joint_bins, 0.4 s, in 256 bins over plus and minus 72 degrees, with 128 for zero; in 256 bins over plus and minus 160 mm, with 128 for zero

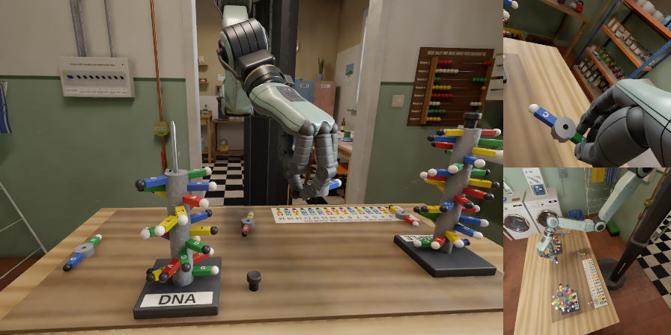R joints -51 26 87 21 -78 -32, 415 558 209, 1 6 -100, 10 99 6, 9, tips 19 42 148, 31 70 150, 8 70 149, -14 52 68. Torso joints 831. Base. Camera 743 772 342, -68 -69 -26, -72 70 1

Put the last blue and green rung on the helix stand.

146 149 113 150 102 92 0 128 128 128 128 128 128 128 128 128 128 128 128 128 128 128 128
